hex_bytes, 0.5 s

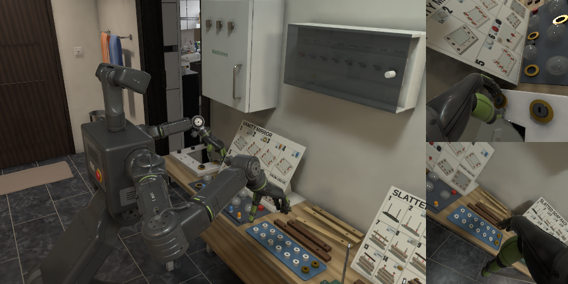R 165 624 923, -1 100 0, 84 1 55, 96, tips 15 -12 123, 21 106 124, 4 106 125, -13 107 122, -28 104 102. L 15 785 1641, -1 100 0, -96 -1 29, 30, tips 15 -23 124, 24 -69 125, 6 -69 125, -10 -43 56, -22 -42 51. Base. Camera 831, 0 38 92, 100 0 0

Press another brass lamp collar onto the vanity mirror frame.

7FD7FB7FF80080080000080080080080080080080080080080080080080080080080280183E800800800D738017DD7EB7FD80D8008078197F5800800800800800800800800800
